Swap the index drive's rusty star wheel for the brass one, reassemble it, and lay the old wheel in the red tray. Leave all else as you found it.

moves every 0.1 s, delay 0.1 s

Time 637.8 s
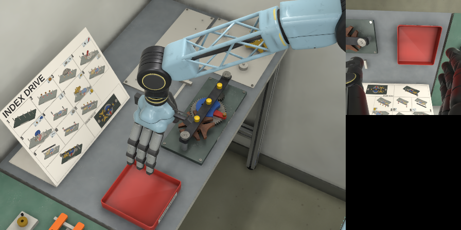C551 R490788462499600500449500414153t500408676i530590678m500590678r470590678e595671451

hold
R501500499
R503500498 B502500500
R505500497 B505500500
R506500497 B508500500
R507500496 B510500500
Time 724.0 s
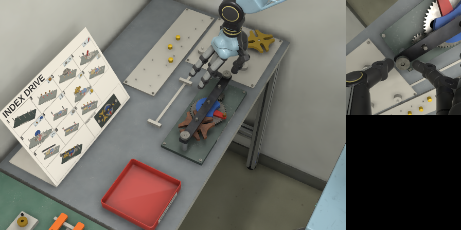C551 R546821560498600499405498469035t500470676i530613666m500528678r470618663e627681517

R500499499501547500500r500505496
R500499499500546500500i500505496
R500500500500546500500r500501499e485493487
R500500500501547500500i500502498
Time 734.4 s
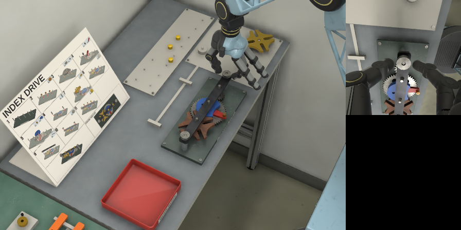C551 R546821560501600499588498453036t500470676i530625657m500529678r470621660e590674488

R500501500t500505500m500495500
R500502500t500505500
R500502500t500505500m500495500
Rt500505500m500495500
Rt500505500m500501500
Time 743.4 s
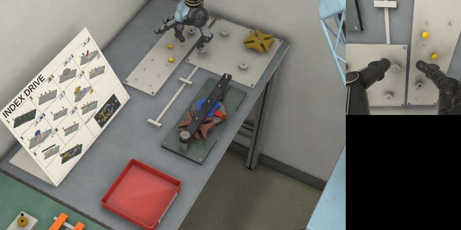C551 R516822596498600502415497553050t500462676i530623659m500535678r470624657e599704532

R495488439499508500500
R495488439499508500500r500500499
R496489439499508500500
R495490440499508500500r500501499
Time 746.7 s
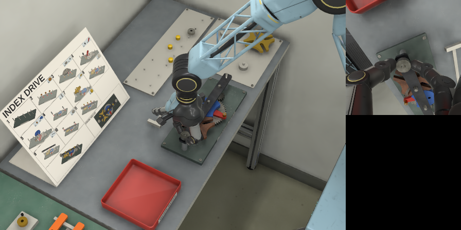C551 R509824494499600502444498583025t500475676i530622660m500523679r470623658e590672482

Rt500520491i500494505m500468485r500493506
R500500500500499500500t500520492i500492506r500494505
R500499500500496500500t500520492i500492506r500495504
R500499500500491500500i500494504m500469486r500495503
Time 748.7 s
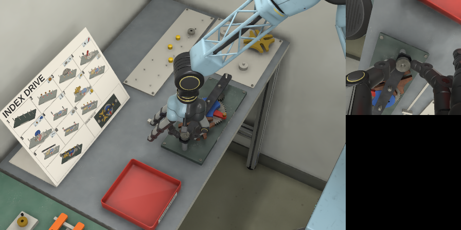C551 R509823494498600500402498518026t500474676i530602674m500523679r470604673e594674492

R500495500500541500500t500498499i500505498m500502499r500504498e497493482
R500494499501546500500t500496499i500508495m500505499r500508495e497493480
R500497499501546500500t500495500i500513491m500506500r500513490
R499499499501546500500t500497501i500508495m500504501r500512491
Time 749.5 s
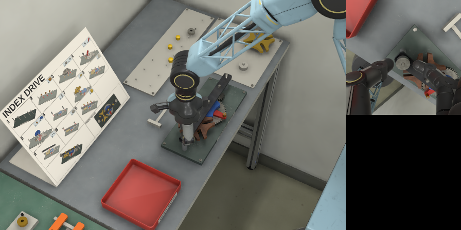C551 R509822494500600501494499600037t500469676i530620661m500529678r470618663e589670477

R500499500501546500500r500505496
R500500501500547500500i500502498r500505496
R500500499500547500500
R500500500501547500500
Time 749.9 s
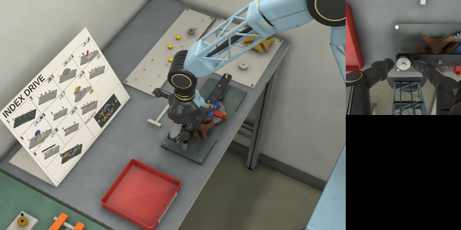C551 R509822494501600501561499580036t500469676i530624658m500529678r470623658e586670471

R500500500501547500500
R500501500500547500500e494501489
R500501500500547500500
R500502501501538499500
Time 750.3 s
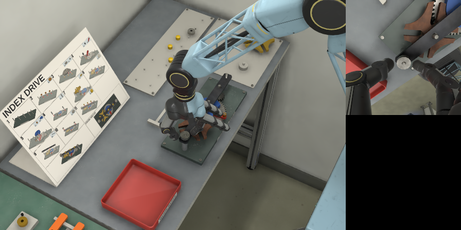C551 R509822494502600500598498519036t500469676i530624657m500529678r470624657e583670465

R499501500501519499500
R500500500500505500500
hold
hold
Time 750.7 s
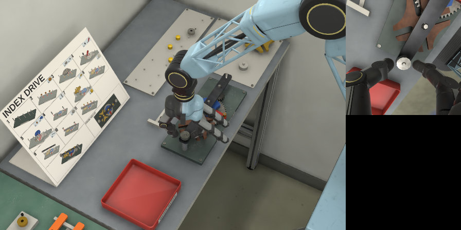C551 R509822494502600500600498492036t500469676i530624657m500529678r470624657e581670462

R499501500t500503500m500496500
R500502500t500505500m500494500
Rt500505500m500494500
Rt500505500m500494500
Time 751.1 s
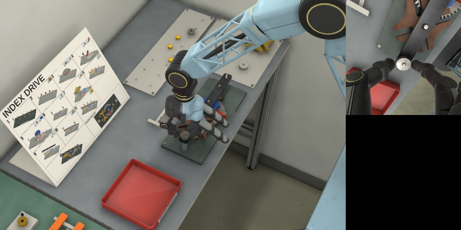C551 R509823494502600500600498493029t500472676i530624657m500525678r470624657e581670462

R500500500t500505500m500499500
R500500500500496500500t500505500
R500500500500479500500t500502499i500499501m500494498r500499500
R500500500500461500500t500505498i500495505m500487496r500496503
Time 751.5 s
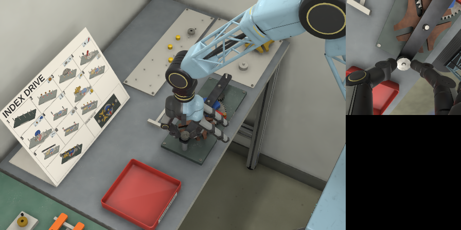C551 R509823494502600500600498500025t500476676i530624657m500524679r470624657e581670462

R500500500500453500500t500508497i500493506m500482494r500493506e507499516
R500500500500453500500i500493506r500492506
R500500500499454500500t500508497i500492506r500492506
R500500500499453500500i500492506r500492506
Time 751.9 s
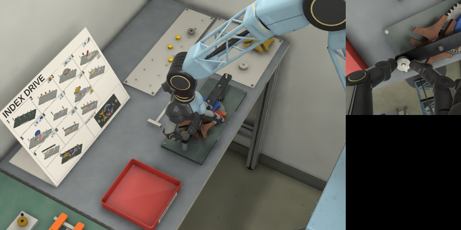C551 R509823494502600502577498564023t500476676i530618663m500522678r470616663e584670468

R500500500499453500500i500492506r500492505
R500500500499454500500i500492505r500492505
R500500500499454500500i500492505r500492505e508502517
R500500500500453501500r500492505
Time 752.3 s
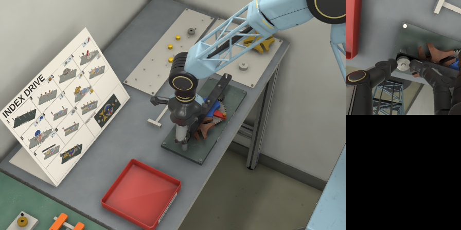C551 R509823494501600502516498599023t500476676i530608670m500522678r470607670e586670473

R500500500499453501500i500494503r500492505
R499500500499454500500t500509497r500492504e507503520
R499500500499454500500i500496502
R500500500500454500500i500496502
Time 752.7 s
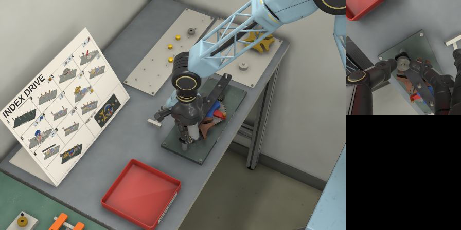C551 R509823494499600502447498585023t500476676i530601674m500521678r470598675e590671481

R500500500500453500500
R500500500499453500500e509507524
R500501500499454500500i500497501r500498501
R500501500499454500500
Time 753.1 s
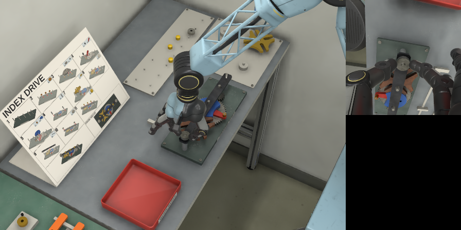C551 R509823494498600501404498529023t500476676i530597675m500521678r470596676e594673489

R500500500500453499500e508510525
R500501500500453499500
R500501500499454500500
R500500500499454500500
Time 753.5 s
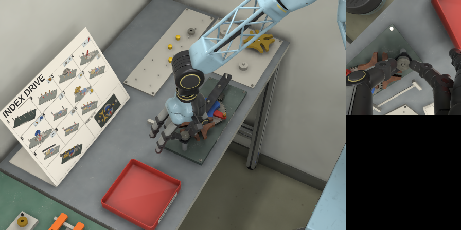C551 R509822494498600500409498459023t500476676i530595676m500521678r470594677e597677500

R500501500499454500500e507516528
R500501500500454500500
R500501500500453500500
R500501500500453499500e505520528
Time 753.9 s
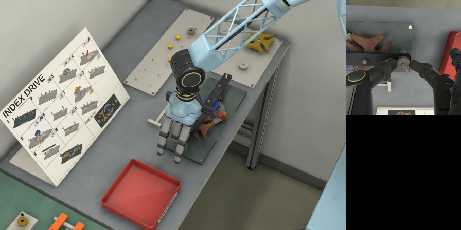C551 R509822494499600498457498410023t500475676i530595676m500521678r470594677e600683511

R500501500499454499500
R500501500499454500500
R500501500500453500500
R500501500500453500500e503523524
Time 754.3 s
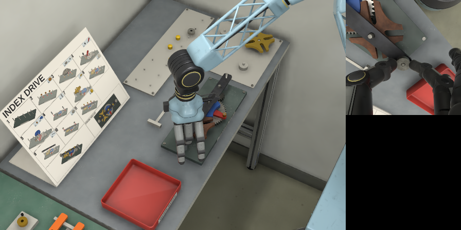C551 R509822494500600498527498404023t500476676i530595676m500521678r470594677e603692523

R499501500500456499500
R500501501500472500500
R500501500500490500500
hold
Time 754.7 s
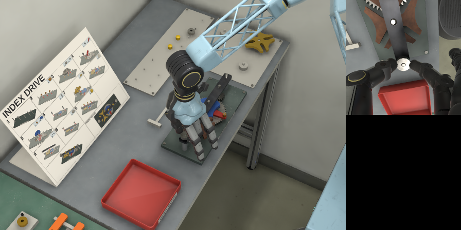C551 R509822494501600499572498430023t500476675i530595676m500522678r470594677e604700531

hold
hold
R500500500500502500500t500507498m500488496
R500499500500505500500t500503499m500495498
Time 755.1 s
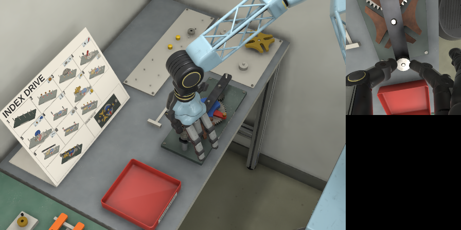C551 R509822494501600499572498430023t500476675i530595676m500522678r470594677e604700531

R500498500500512500500t500499500m500501500
R500498500500519500500
R500498500500531500500t500499500e499487487
R500499500500542500500t500499500m500501500
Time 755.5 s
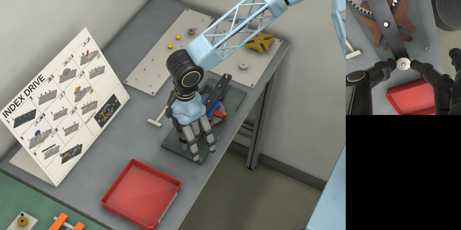C551 R509822494501600498554498416026t500474676i530595676m500523679r470594677e604697528

R500499500501546500500t500497500m500502500
R500499500501547500500t500494500i500508496m500506500r500509496e496479476
R500499500500547500500i500517491m500505499r500517491
R501500501500547500500t500497500i500517490m500503499r500523486
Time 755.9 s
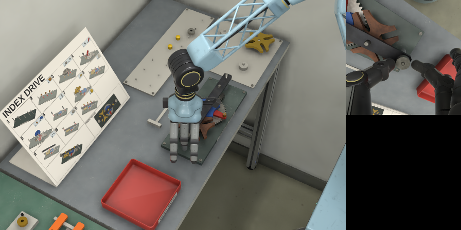C551 R509822494500600498486498401034t500471676i530599674m500527679r470599675e602688519

R501500500500547500500i500516489r500519487
R500499499501547500500t500501500i500514489r500512491
R500499500501547500500i500511492r500507494e494485474
R500499500501546501500i500507495r500504496
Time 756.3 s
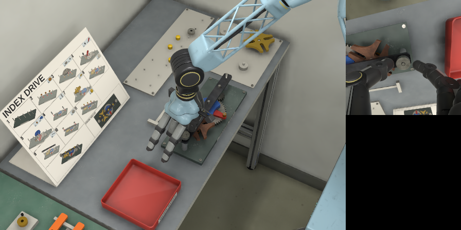C551 R509822494499600499424498435037t500469676i530620661m500529678r470621660e599680507

R501500500500546501500
R501499499500547500500r500504496
R500499500500547500500r500503497e492491478
R500499500501547500500i500501499
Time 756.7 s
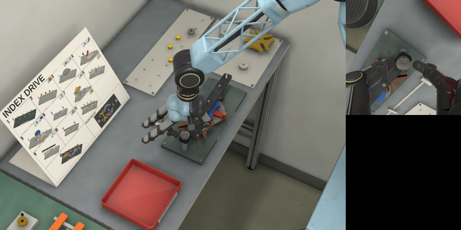C551 R509822494498600500400498502036t500469676i530623658m500529678r470621661e596675496

R500500500501546500500
R500500499501546500500i500502498r500503497
R500500500500547500500e493496482
R500499500500547500500r500503497
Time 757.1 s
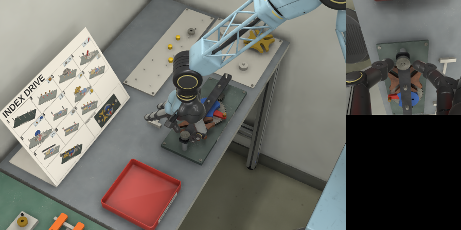C551 R509822494499600501432498574036t500470676i530623659m500529678r470619662e592671484

R500499500501546500500r500503497
R499500499501546500500r500506494
R500500500501547500500e493498486
R500500501501547500500
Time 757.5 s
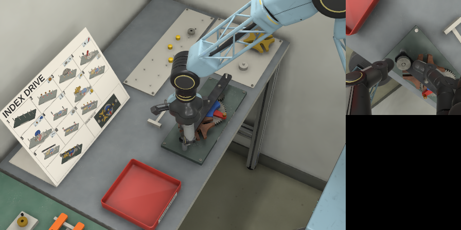C551 R509822494500600502488498599036t500470676i530623659m500529678r470618663e589670478

R500500500500547500500
R500500499500546500500
R500499500501546500500
R500499500501547500500
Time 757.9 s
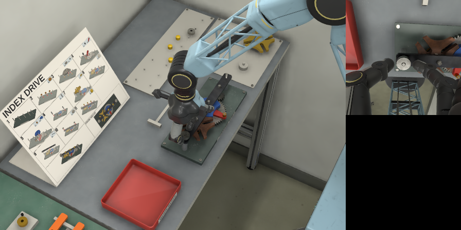C551 R509822494501600501557498582036t500470676i530623659m500529678r470619662e586670472

R500500500501547500500
R500501500501546500500e494501489
R500501500500546500500
R500502501500542500500
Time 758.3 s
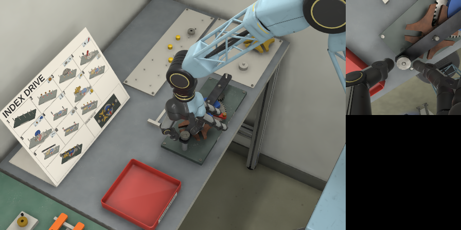C551 R509822494502600500599498515036t500470676i530623659m500529678r470619662e583670464

R499501500500525500500
hold
hold
hold
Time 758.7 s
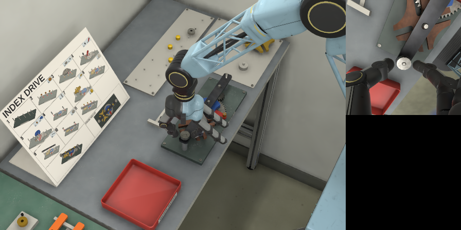C551 R509822494502600499600498493036t500470676i530623659m500529678r470619662e582670463

R500501500t500502500i500502498m500499500
R500502500t500505500m500496500
R501502500
Rt500505500m500496500
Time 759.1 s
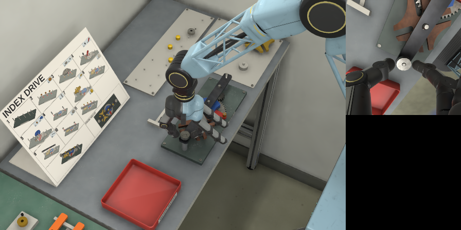C551 R509823494502600500600498494032t500472676i530622660m500527678r470619662e582670463

Rt500505500m500496500
R500500500500497500500t500505500m500496500
R500500500500480500500t500499500m500496500
R500500500500461500500t500503499i500502498m500496499r500505495
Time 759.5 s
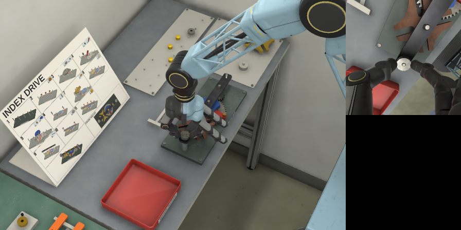C551 R509823494502600500600498499025t500476676i530622660m500524678r470619662e582670463

R500500500500453500500t500506498i500499501m500490497r500502498
R500500500500453500500t500510497i500495504m500486495r500498502e507500516
R500500500500453500500i500492506r500495504
R500500501499453500500t500510497i500491507m500485495r500494504
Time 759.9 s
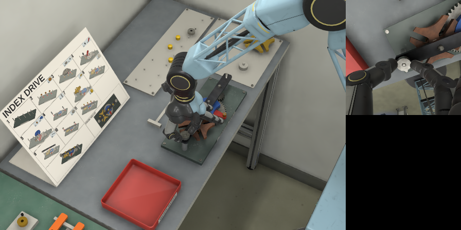C551 R509823494502600502577498564023t500477676i530618663m500523678r470616664e584670468

R500500501499454500500i500492506r500494504
R500500501499454500500i500492505r500494504
R500500500500454500500i500496502r500493505
R500500500500454500500i500497502r500493504e509502518
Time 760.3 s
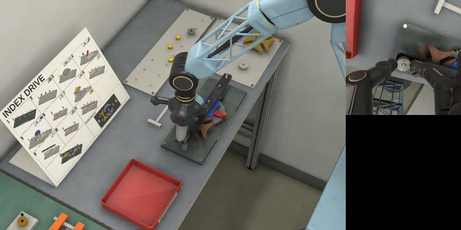C551 R509823494501600502516498599023t500477676i530607670m500522678r470609669e587670474

R500500501499453500500i500495503r500497502
R500500501499453500500
R499500500499454500500i500497501r500499500
R499500500499454500500i500498501r500499500
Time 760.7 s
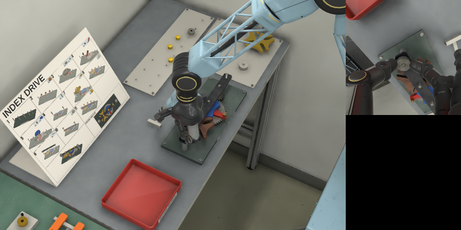C551 R509823494499600502440498580023t500476676i530602673m500522678r470604672e591671483

R499500501499453500500i500497501r500499500
R499500500499453500500i500496502r500497502e509507523
R499500500499454500500r500495502
R499500500499454500500i500496502r500496502
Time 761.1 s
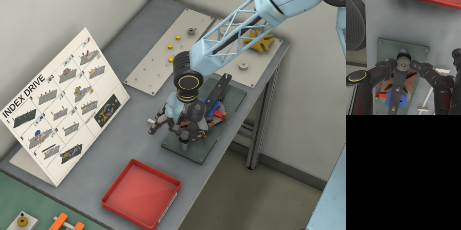C551 R509822494498600501404498529023t500476676i530599674m500522678r470602673e594673490

R499501500500453500500e508510526
R499501500500453500500r500497501
R500500500499454500500
R499500500499454500500
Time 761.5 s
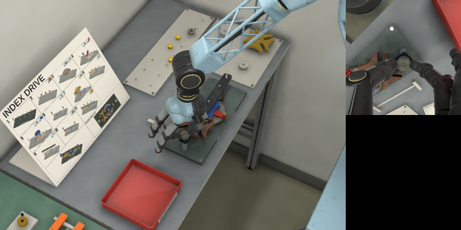C551 R509822494498600499413498452023t500476676i530596676m500522678r470596676e598678503

R499501500499454500500i500499500r500498501e507516529
R500501500499453499500
R500501500500453499500
R500501499500454500500e506520526
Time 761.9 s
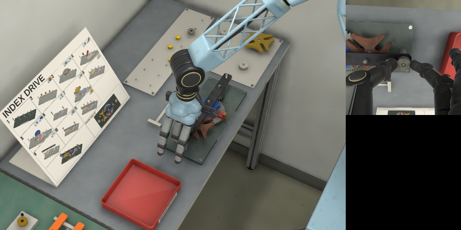C551 R509822494499600498458498409023t500476676i530595676m500522678r470595676e601684512

R500501499499454500500
R500501500499453500500
R500501499500453500500
R500501499500454499500e502523524
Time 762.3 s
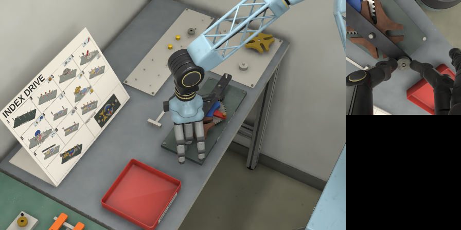C551 R509822494500600498528498404023t500476676i530595676m500522678r470594677e603692523

R500501500499456499500
R500501500499471500500
hold
hold
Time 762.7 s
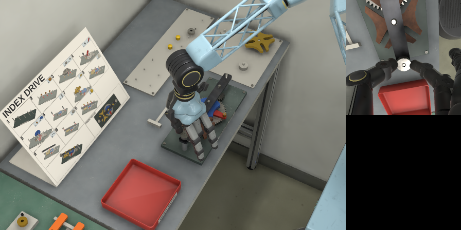C551 R509822494501600498572498431023t500477676i530595676m500523678r470594677e604701532

hold
R500500500500502500500t500505498m500492497
R500499500500505500500t500501500m500499500
R500498500500512500500t500499500m500501500
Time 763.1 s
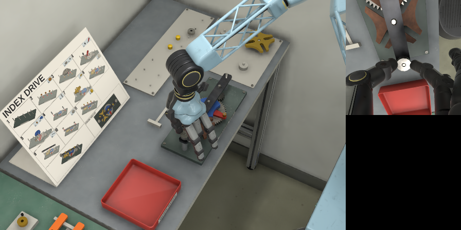C551 R509822494501600498570498429024t500476676i530595676m500523678r470594677e605701532

R500498500500519500500
R500498499501531500500t500499500e498485486
R501498499501542500500t500499500m500501500
R500499500500546500500t500495500m500504500
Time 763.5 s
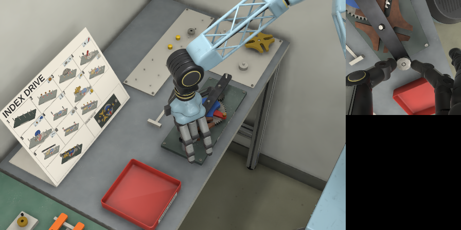C551 R509822494501600498539498408027t500475676i530595676m500525678r470594677e604696527

R501500500500547500500t500493499i500514492m500505499r500515492
R500500500500547500500i500520489m500504500r500517491
R500499500500547500500t500497500i500520488m500501500r500517490e495482476
R501499500500547500500t500500501i500516489r500515489
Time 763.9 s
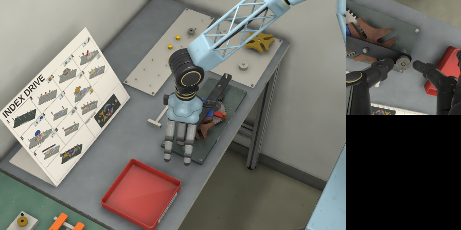C551 R509822494499600498468498405038t500468676i530610668m500529678r470608670e602686516

R501500500501547500500t500501500i500510492r500513490
R500499500501546500500i500507494r500510492e494485475
R500499499500546500500
R501500500500547500500i500504496
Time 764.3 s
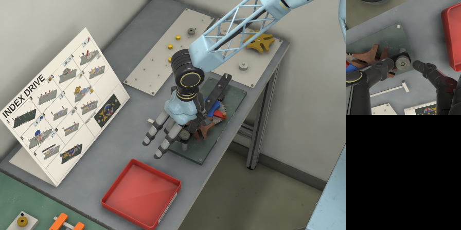C551 R509821494498600499414498449037t500469676i530621660m500529678r470623659e599679505

R500499499501547500500r500501499
R499499499501546500500r500501499
R500500501501546500500i500504496e494492479
R500500501501547501500i500503497
